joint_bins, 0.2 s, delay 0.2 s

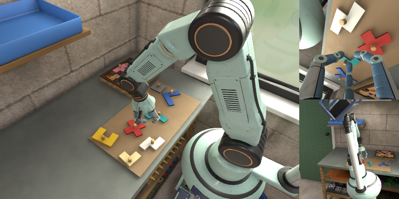R joints 89 19 125 -6 46 12, -81 -344 83, -25 18 -95, -16 -98 -14, 29, tips 0 -22 147, 19 11 146, -19 11 146. Torso joints 195. Base. Camera 430 -88 737, -64 -33 -69, -51 86 7

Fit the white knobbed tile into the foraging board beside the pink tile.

115 125 136 130 125 141 52 128 128 128 128 128 128 128 128 128 128 128 128 128
